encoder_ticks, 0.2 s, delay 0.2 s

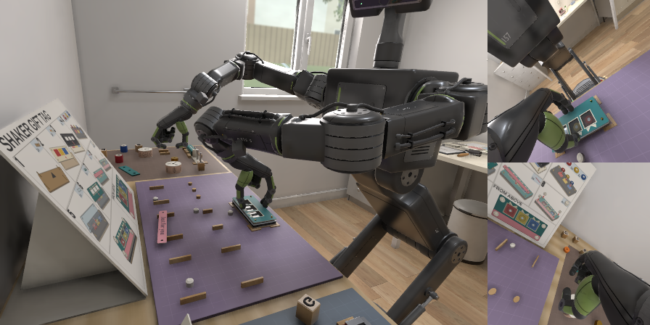R joints 118 57 -125 107 -114 57 -113, 536 -299 103, 0 -1 -100, 99 -15 0, 14, tips 17 26 106, 17 68 108, 6 43 74, -10 40 66, -21 39 60. L joints 83 9 -91 74 118 -101 -111, 388 2 37, -1 0 -100, 100 1 -1, 43, tips 14 -16 124, 24 -73 125, 7 -76 125, -10 -42 56, -22 -42 51. Torso joints 335. Base. Camera 683 568 345, -40 -86 -31, -91 40 5
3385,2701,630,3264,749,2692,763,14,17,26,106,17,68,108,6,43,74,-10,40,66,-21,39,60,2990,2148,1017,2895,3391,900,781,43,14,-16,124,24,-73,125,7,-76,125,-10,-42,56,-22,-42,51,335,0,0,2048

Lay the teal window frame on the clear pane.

3385,2702,630,3264,749,2692,763,14,17,26,106,17,68,108,6,43,74,-10,40,66,-21,39,60,2986,2147,1015,2895,3387,903,780,28,16,-31,122,23,-66,124,7,-67,123,-11,-43,56,-21,-41,51,335,0,0,2048
